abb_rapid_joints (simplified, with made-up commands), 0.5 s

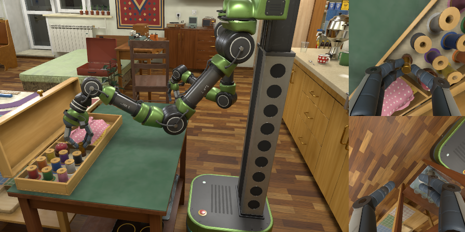R joints 26 -10 125 -14 -77 -159, 399 -405 709, 0 0 -100, -67 74 -1, 50, tips 0 -34 146, 12 32 147, -12 33 147. L joints 18 33 91 -12 -85 -164, 650 433 836, 0 0 -100, 79 61 0, 10, tips 0 15 146, 12 -14 147, -12 -10 147. Torso joints 458. Base. Camera 172 1264 1371, 12 -90 -42, -99 -14 1
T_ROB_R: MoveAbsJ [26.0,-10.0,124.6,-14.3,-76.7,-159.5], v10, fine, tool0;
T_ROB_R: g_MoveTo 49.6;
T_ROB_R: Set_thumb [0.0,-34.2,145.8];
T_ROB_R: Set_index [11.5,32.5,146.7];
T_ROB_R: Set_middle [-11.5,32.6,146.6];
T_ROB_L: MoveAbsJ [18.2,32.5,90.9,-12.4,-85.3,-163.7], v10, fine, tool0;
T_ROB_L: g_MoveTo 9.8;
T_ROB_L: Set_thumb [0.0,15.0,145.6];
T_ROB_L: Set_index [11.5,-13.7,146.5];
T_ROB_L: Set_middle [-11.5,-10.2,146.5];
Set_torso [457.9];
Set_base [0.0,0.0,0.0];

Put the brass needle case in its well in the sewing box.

T_ROB_R: g_MoveTo 50.0;
T_ROB_R: Set_thumb [0.0,-34.4,145.8];
T_ROB_R: Set_index [11.5,32.7,146.7];
T_ROB_R: Set_middle [-11.5,32.9,146.6];
T_ROB_L: MoveAbsJ [18.3,32.1,90.6,-12.4,-84.5,-163.5], v20, fine, tool0;
T_ROB_L: g_MoveTo 0.0;
T_ROB_L: Set_thumb [0.0,10.9,144.6];
T_ROB_L: Set_index [11.5,-8.7,144.5];
T_ROB_L: Set_middle [-11.5,-8.2,145.5];
Set_base [0.0,-0.1,0.0];
